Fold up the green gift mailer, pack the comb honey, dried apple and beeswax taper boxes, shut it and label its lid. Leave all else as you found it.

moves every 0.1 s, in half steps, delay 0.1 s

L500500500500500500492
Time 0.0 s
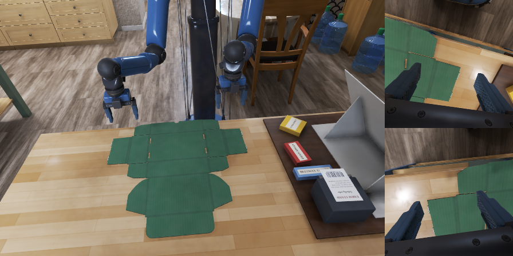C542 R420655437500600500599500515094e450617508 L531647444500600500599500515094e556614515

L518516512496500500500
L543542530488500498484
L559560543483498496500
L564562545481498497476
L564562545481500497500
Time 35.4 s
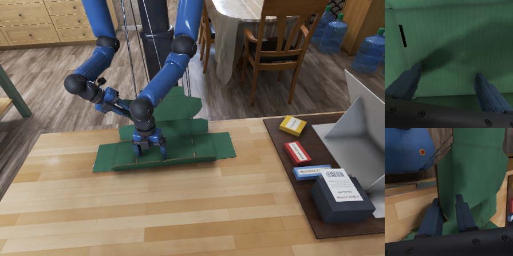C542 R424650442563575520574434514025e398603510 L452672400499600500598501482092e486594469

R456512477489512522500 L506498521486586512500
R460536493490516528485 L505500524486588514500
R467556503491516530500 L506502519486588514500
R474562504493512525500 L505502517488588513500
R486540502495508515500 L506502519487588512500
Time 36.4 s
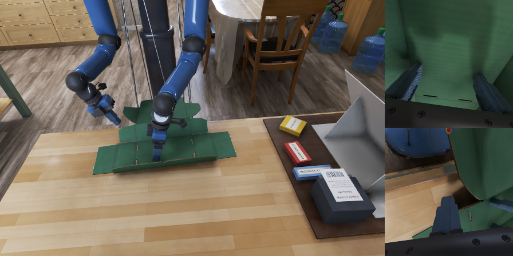C542 R413661438542591503590458508000e399602515 L454673408474597498509500400091e496600483

L499524503
hold
hold
hold
R500500494
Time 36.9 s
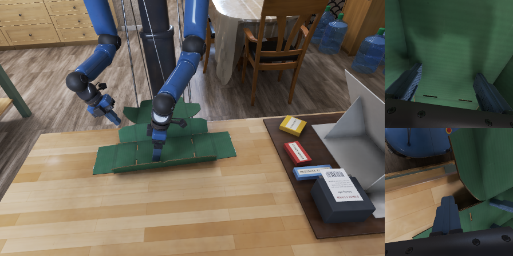C542 R413661438542591503590458508000e399603515 L454673408475597498509500400091e496600482

hold
hold
hold
R500526485500496500500
R505550476500494500500
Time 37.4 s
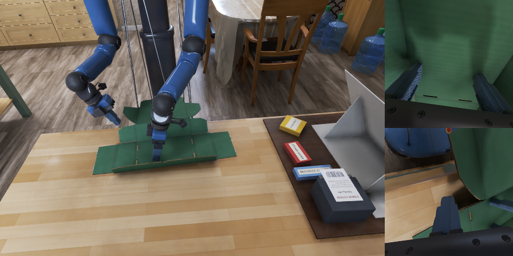C542 R413662438542591504590458508000e399603514 L454673408475597498509500400091e496600482

R524540490502496499500
R542518507501498497500
R531506485
R511500452 L499524503
R501496435
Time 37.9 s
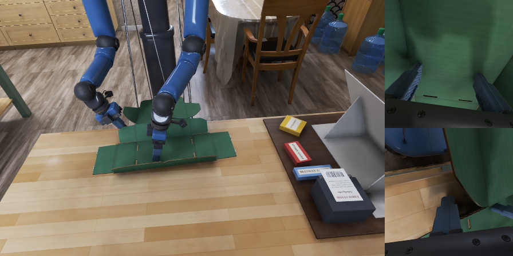C542 R419668434543590505589456511000e397603511 L454673408475597498509500400091e496600482

R496504428
R499508429
R507508432
R524502436
R542490439
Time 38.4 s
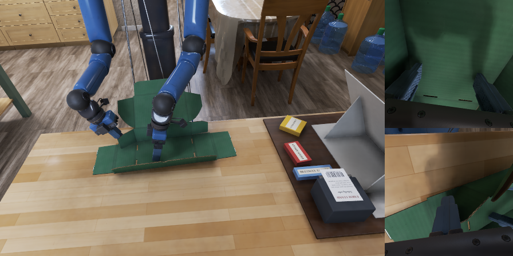C542 R420667417544590505589456511000e397603494 L454673408475597498509500400091e496600482

R564496456
R582508477
R582524510
R571532531
R547528535
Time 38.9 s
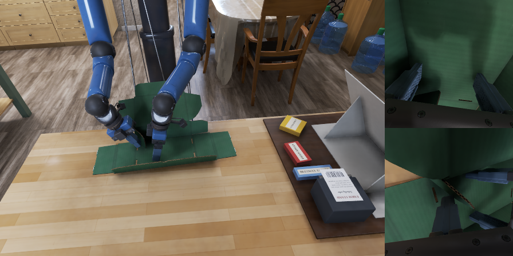C542 R440669412543590505590457511000e400602486 L454673408475597498509500400091e496600482

R517516521
R481508484
R450502451
R424492451499494498500
R412486465493484499500
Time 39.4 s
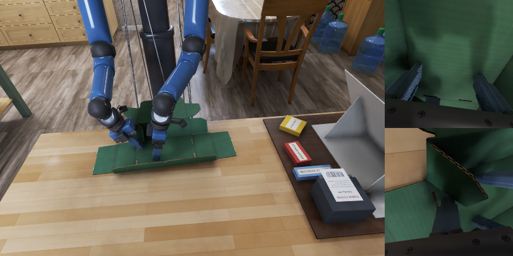C542 R437671411544590505589456511000e400602486 L454673408475597498509500400091e496600482

R426486461482462499500
R448488452473442498500
R462488444468432496500
R468490444466430497500
R469492441466430497500
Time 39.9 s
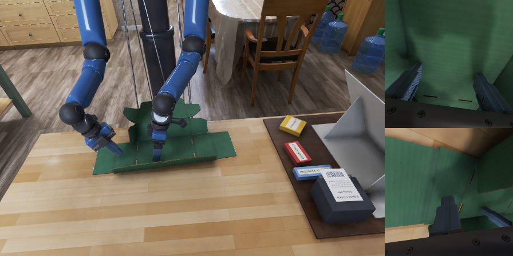C542 R420667399544590505571462559000e397600475 L454673408475597498509500400091e496600482

R472492438466428497500
R479492428466428497500
R489496420466432497500
R502500421471442497500
R513504426478452498500
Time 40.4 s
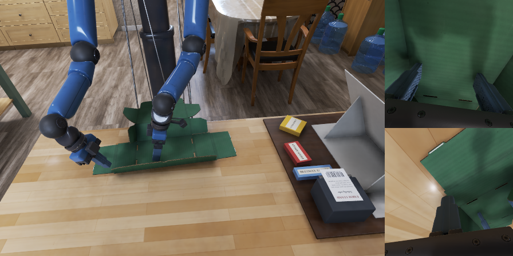C542 R415665381544590505516487598000e394592456 L454673408475597498509500400091e496600482

R523508434480460499500
R551518466487472499500
R569528500493484499500
R539520527
R498506544
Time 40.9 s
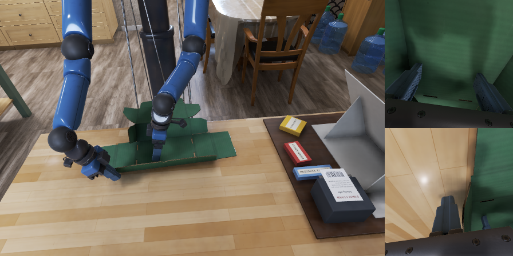C542 R426668372543590505488500599000e398579439 L454673408475597498509500400091e496600482

R480498551
R480496551
R490496554
R503494555
R523492556
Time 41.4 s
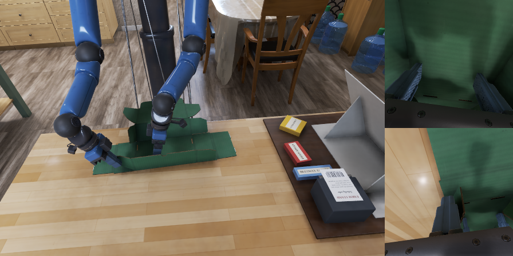C542 R423666387543590505488500599000e397593459 L454673408475597498509500400091e496600482

R542492554
R558504541
R571516521
R576528495
R570532476
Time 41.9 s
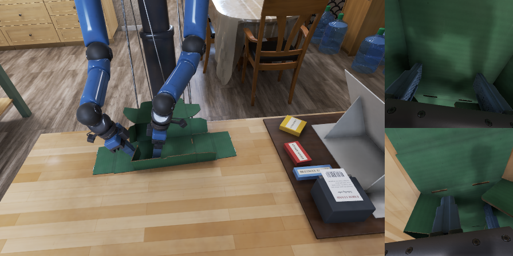C542 R438667397543590505488500599000e401599472 L454673408475597498509500400091e496600482

R547524472
R516514481
R473508507
R435502527500502500500
R411492519501506502500
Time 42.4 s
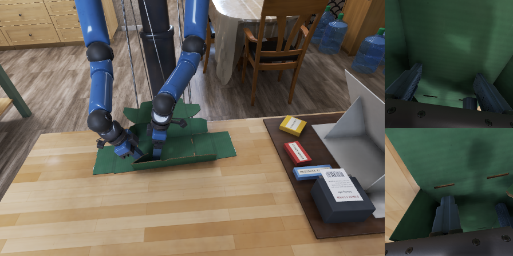C542 R444671395543590505488500599000e404596466 L454673408474597498509500400091e496600482

R400486504507516506500
R395490506516544513500
R393494513524570521500
R395496517528584525500
R398498516527588528500
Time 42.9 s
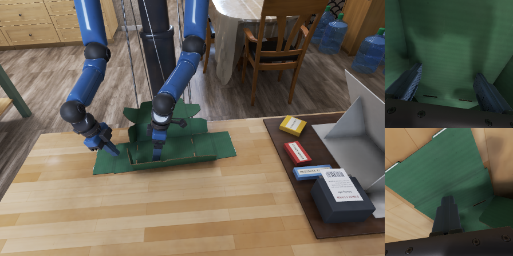C542 R414668400534594501529488595000e397600477 L454673408475597498509500400091e496600482

R409504511521590530500
R422508504514592533500
R427510502512594534500
R437508500508584531500
R464506497504548520500
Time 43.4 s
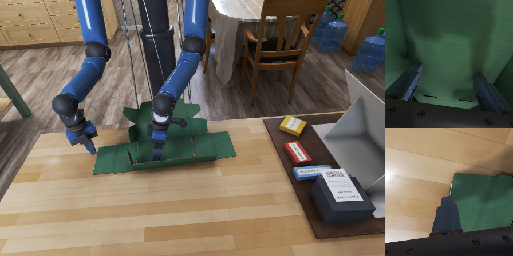C542 R393669404509600499589493544000e395602483 L454673408475597498509500400091e496600482

hold
R498502496501502502500
hold
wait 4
R500504496
hold
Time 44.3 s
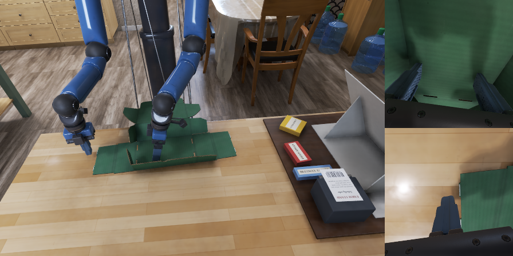C542 R389669404499600500597501524000e395602483 L454673408475597498509500400091e496600482

hold
R500506496
R505524496
R513538495502498499500
R519528494
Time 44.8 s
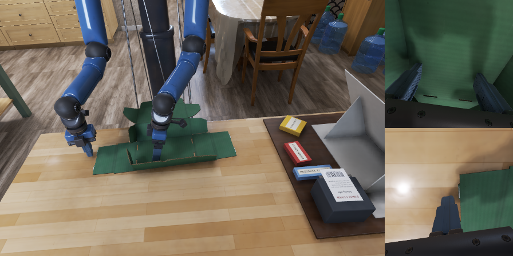C542 R390673404500600500597500524000e396602482 L454673408475597498509500400091e496600482

R521510498497500499500
R513498499488500496500
R511492500475500491500
R510494498455498486500
R510498498445500481500
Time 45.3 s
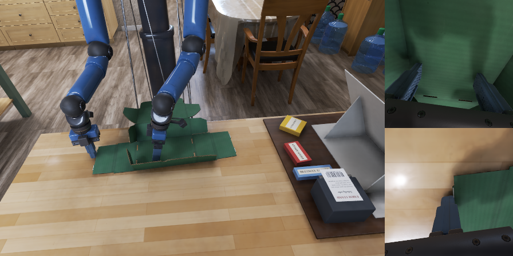C542 R392674403503599485597501524000e396603488 L454673408475597498509500400091e496600482

R511496500463510474500
R512494502488518466500
R513494499500520463500
R515496500503518460500
R518492501510508451500
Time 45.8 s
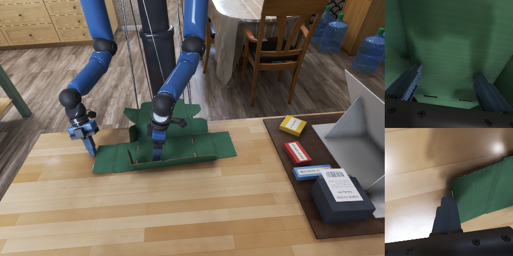C542 R392672404522590462597481512000e397604502 L454674408475597498509500400091e496600482

R522486500519494445500
R531486502534482456500
R543484504544474471500
R556468505546474479500
R558444504538476482500
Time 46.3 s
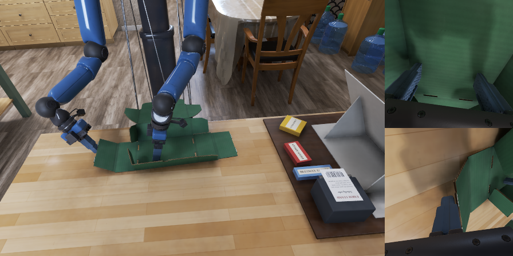C542 R399666405556582490583445511000e392602487 L454673408475597498508500400091e496600482

R561436505524484490500
R565438506511492500500
R572444507502498510500
R577450508499500518500
R577452508499500518500
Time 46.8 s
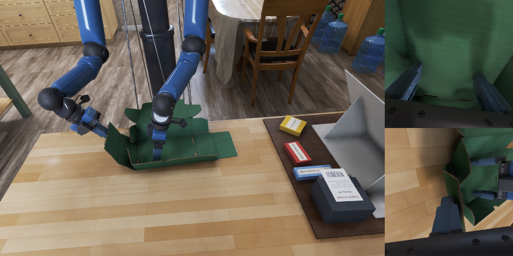C542 R417650407555583507582444511000e394601481 L454674408475597498508500400091e496600482

R565462506498500516500
R505488496496502510500
R443512487495502504500
R411516484492504506500
R406510482486506512500
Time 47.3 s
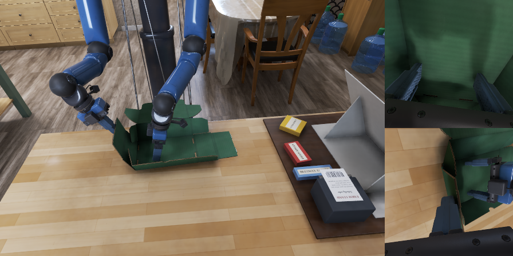C542 R418645407545589503588455511000e396602484 L454674408475597498508500400091e496600482

R411502483482506518500
R420494485480506521500
R453496491489504515500
R482500494
hold
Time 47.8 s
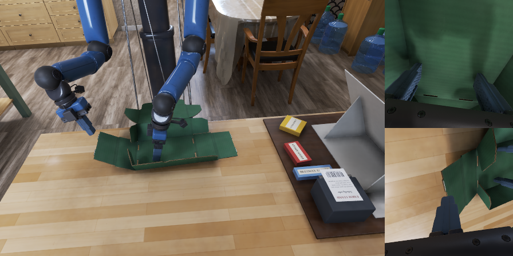C542 R400644405532594489594469512000e395603489 L454674408475597498508500400091e496600482

hold
R514494488491468510511 L506480498501500502484
R529482482482436518523 L513438495501500502467
R537476480479426522500 L519404488
R541478485479426522538 L526402496500498500460
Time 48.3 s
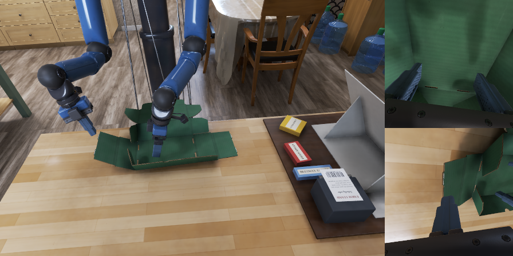C542 R402642403528595489590477536000e395603487 L455667408475597498508500400092e497601484

R555482493479426517500 L546418512499498503460
R570486497483426511530 L568440524500498504460
R588494503490430506500 L583466533500498506466
R601502508496436500516 L591488538500498506468
R607506513499438498500 L595498541500498506500
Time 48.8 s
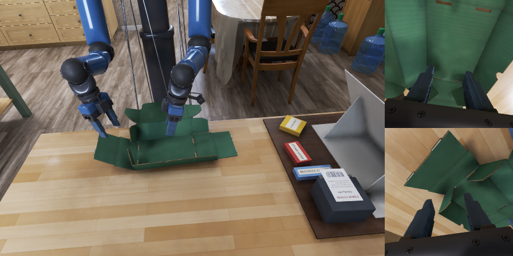C542 R423638401522597491541499591059e399602483 L473648412471596497509500400047e502602491

R607506514499440498513 L595500543500498506470
R606510515498448496500 L594498544500498506500
R603518514498456496506 L592498545500498506489
R599530514499470498500 L586506551500498506500
R594542513499486498505 L575516562500498506500
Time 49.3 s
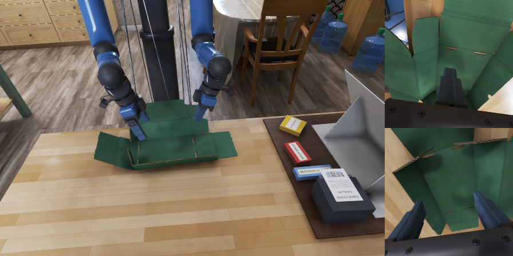C542 R452642405525597502492500600085e406600477 L499647424464593496511500401000e505604503

R591550512 L554528575500498504500
R584558511 L535540585498498505500
R557576507 L521546589499500507500
R528592504 L510552582500500506500
R509588501 L485566547
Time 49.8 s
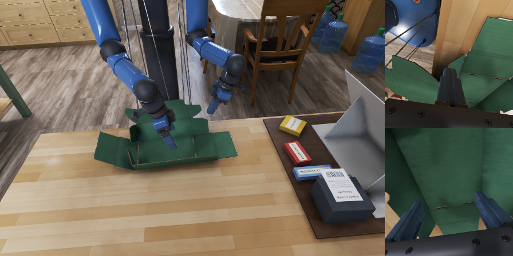C542 R473657407525597503488500599090e415597473 L510656443458591495512500401000e499603518

R500576500 L460572512
R497562499 L456548494
R499548498500500500500 L467516488500500500500
R499528498 L484500472
L502500452
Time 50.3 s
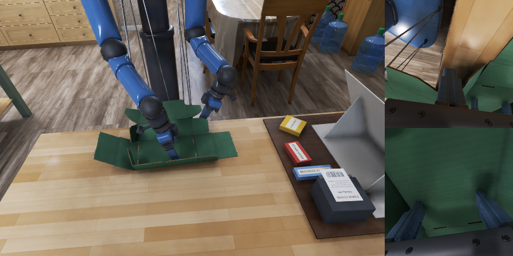C542 R474673407526596503488500599090e417595470 L501669448457590495512500401000e498601524

L512498439
L513500436
L515506436
L516510439
L509508442
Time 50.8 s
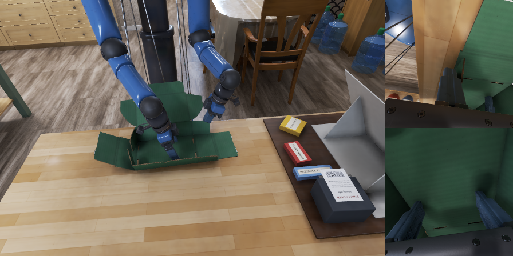C542 R474673407526597503488500599090e418595469 L504666434457590494512499401000e503603512

L497504441
L481494437
L462490438
L444500452
L431516470
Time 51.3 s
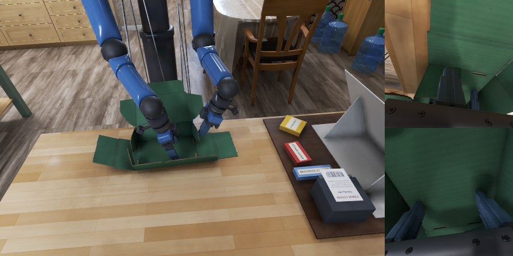C542 R474673407525597503488500599090e418595469 L500665420457590495512500401000e506603499

L429526495
L433530516
L453526522
L481518512
L523508486
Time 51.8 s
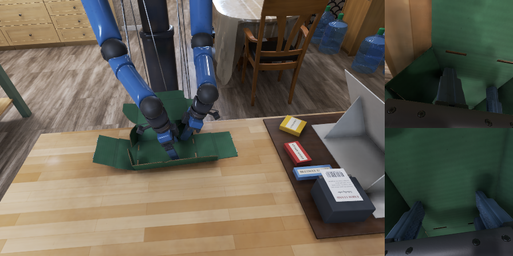C542 R474673407526597503488500599090e418595469 L482671421457590495512500401000e505603501

L560502467
L586494471
L593488486
L586484473
L579482450
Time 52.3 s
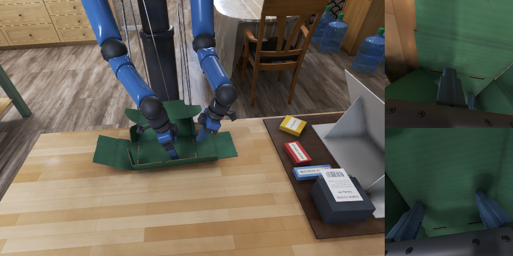C542 R474673407526597503488500599090e418595469 L500669416456590495512500401000e507603496

L573484431
L566486423
L552490416
L538496409
L519502404
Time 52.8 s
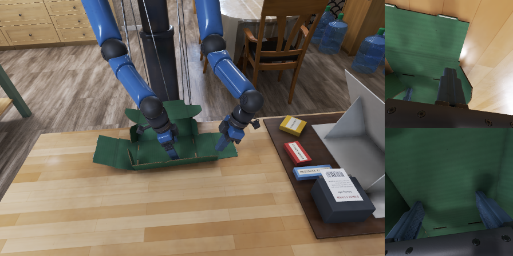C542 R474673407526597503488500599090e418595469 L516665399456590495512500401000e516598476

L498508406
L461518436
L432524472
L450520516
L487506542
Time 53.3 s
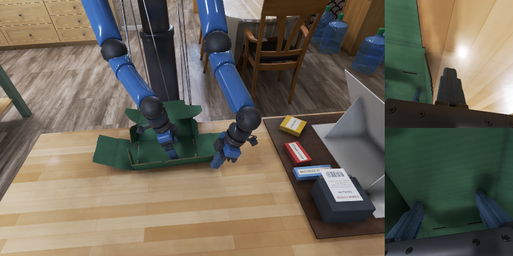C542 R474673407526597503489500599090e418595469 L509668382457590495512500401000e517587456

L507500553
L507498553
L498496553
L484494550
L466492549
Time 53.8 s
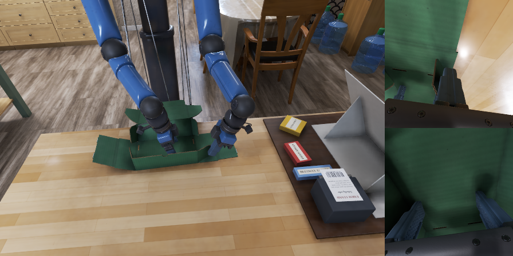C542 R474673407525597503489500599090e418595469 L508666397457590494512500401000e514597473

L448492543
L434504525
L426516504
L428526478
L438532459
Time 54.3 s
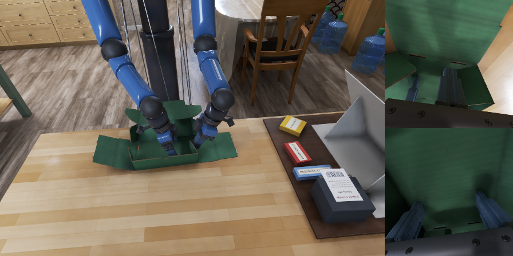C542 R474673407526597503489500599090e418595469 L492667404457590495512500401000e508601485

L459526458
L483518475
L519508510
L553502541
L579494541502494499500
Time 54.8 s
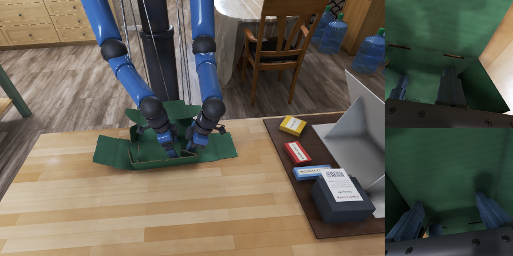C542 R474673407526597503489500599090e418595469 L487671401457590495512500401000e506600480

L596488528507484497500
L603490529519460492500
L601494541529432486500
L598496544534418482500
L593498542533412480500
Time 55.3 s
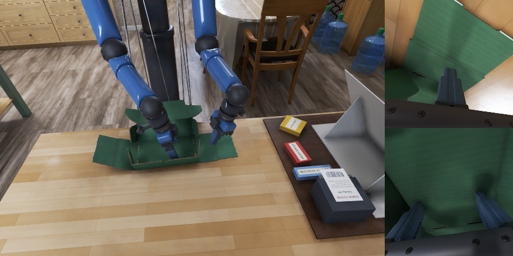C542 R474673407526597503489500599090e418595469 L511668411464593494541510410000e510602490

L586504532527408476500
L577508525524408473500
L570510519520408470500
L563510515516414472500
L538508508510446481500
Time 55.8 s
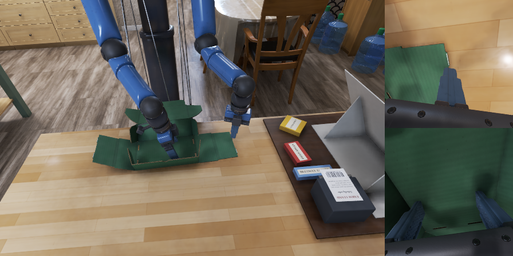C542 R474673407526597503489500599090e418595469 L535669421494600497599506484000e509603495

L515504500
hold
L500502496502500499500
hold
hold
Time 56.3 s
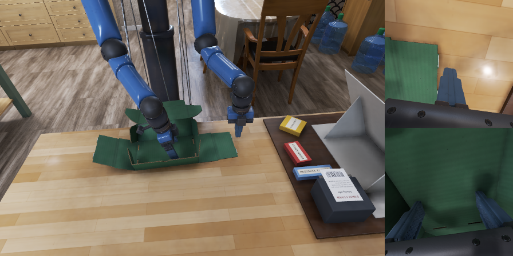C542 R474673407526597503489500599090e418595469 L538669422500600500600500500000e509603496

hold
hold
L502504495
L503506492
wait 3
L495522493
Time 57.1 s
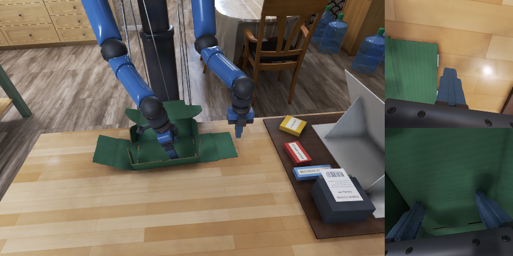C542 R474673407526597503489500599090e418595469 L538670421500600500600500500000e509603495

L490540491501502502500
L484530492
L479510491498500501500
L487498495487500499500
L491494495472500501500
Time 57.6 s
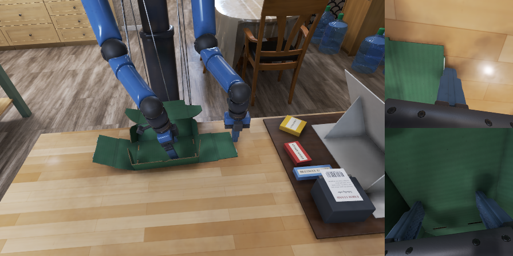C542 R474673407525597503489500599090e418595469 L535675421500600499600500500000e509603495

L491496495454500504500
L489498494442500506500
L490496496459490515500
R500528504 L490494496479482528500
L487496495489480537500
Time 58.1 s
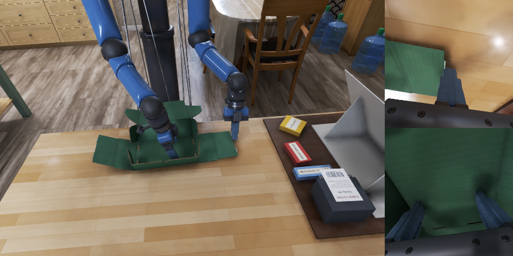C542 R474673407525597503488500599090e418595469 L535673421496592461600506504000e502603512

L484496493493480540500
L480492493499492550500
L477486492503506559500
L468484491519518553500
L458484491536526539500
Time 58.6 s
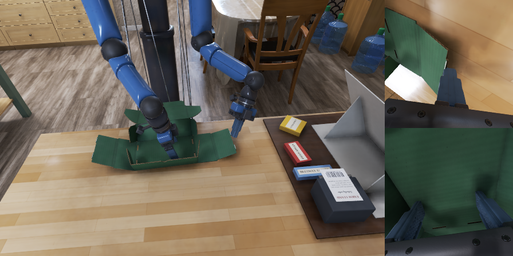C542 R474673407525597503488500599090e418595469 L533669421462583460588546511000e505604506

L446470490539528532500
R500504494500500500500 L508504494493496494500
L532524500
hold
R497504503
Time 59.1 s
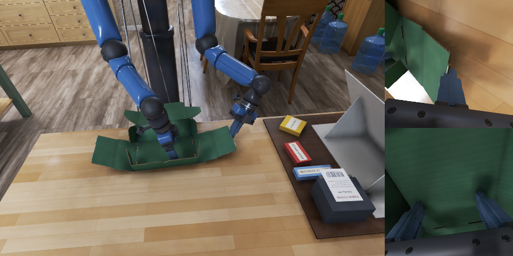C542 R474673406525597503488500599090e418595469 L530669420453583470585552511000e510603500

hold
hold
L504498498
hold
R496512502 L497496499502504504500
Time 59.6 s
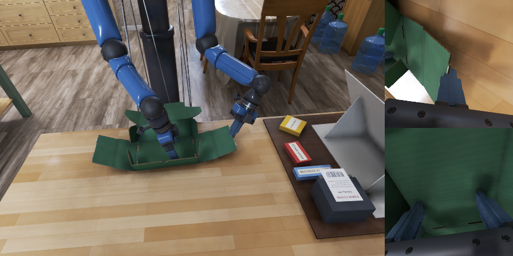C542 R474673406525597503488500599090e418595469 L530668420453583470585552510000e510603500

R495520504 L489492500507508508500
R496524506 L473474498517516515500
L455452497524522522500
L441442492522520517500
L431440489513514505500
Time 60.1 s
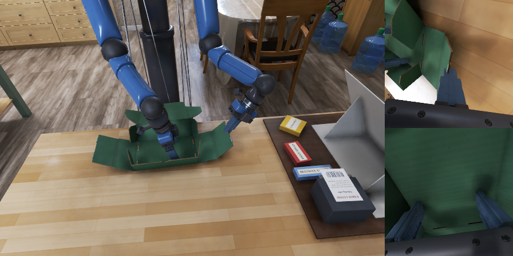C542 R474673406525597503488500599090e418595469 L523660419441580485579560510000e514602494

L422442493511510495500
L411452493511508489500
L410458491510506487500
L412464491507502486500
L462486496503500492500
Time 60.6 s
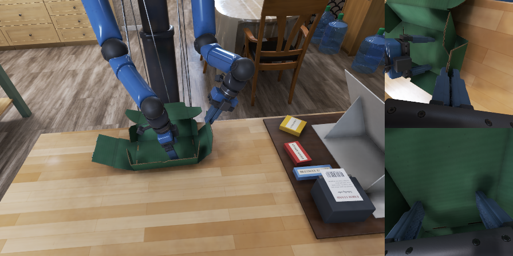C542 R474673406524597503488500599090e418595468 L505644417452587492587549509008e509603496

L532516504500500500500
L578524511495498498500
L590520513489496489500
L589504511488494481500
L592482508485492474500
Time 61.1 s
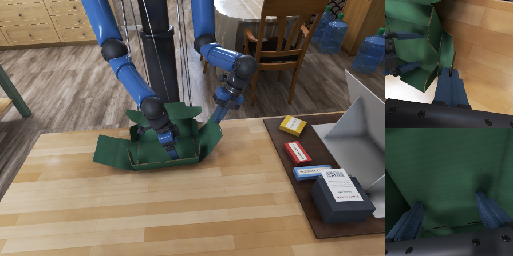C542 R475673406526597503487500599090e418595469 L516647419460591487590542510004e508603498

L571476505488494477500
R485524506 L536484505
L509498501
hold
hold
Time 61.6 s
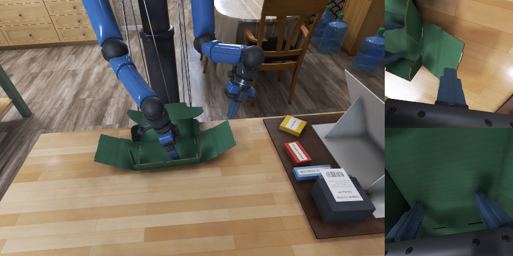C542 R475673406526597503488500599090e418595468 L528644420471593480594532511000e508603501

hold
hold
L497500497
L495500498
hold
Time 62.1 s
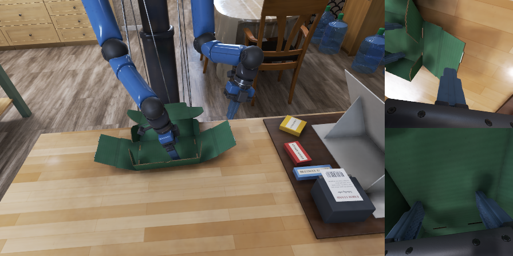C542 R475673406526597503488500599090e418595468 L527644420471594480594531511000e508603501

hold
hold
L492492486495532487511
L484484476488562477522
L480480472487572473500
L477480475487572473536
